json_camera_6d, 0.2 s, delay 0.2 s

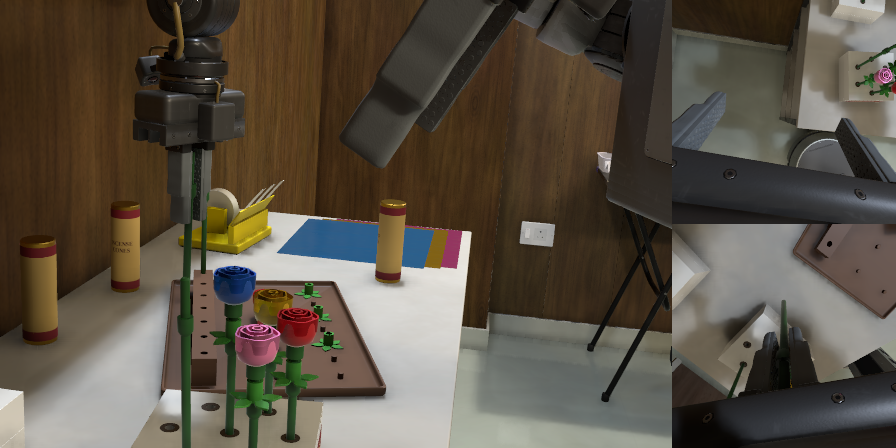R -151 -15 881, -7 97 25, 58 -16 80, 12. L 32 -49 384, -53 78 33, 26 -22 94, 110. Base. Camera 451, 6 -97 -24
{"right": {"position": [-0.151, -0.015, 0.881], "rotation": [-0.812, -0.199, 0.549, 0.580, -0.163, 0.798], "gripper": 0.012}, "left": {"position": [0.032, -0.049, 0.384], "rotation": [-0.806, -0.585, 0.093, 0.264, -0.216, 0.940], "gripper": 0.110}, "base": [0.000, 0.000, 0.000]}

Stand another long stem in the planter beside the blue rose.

{"right": {"position": [-0.142, 0.009, 0.779], "rotation": [-0.813, -0.186, 0.552, 0.579, -0.163, 0.799], "gripper": 0.000}, "left": {"position": [0.032, -0.049, 0.384], "rotation": [-0.806, -0.585, 0.092, 0.265, -0.216, 0.940], "gripper": 0.110}, "base": [0.000, 0.000, 0.000]}
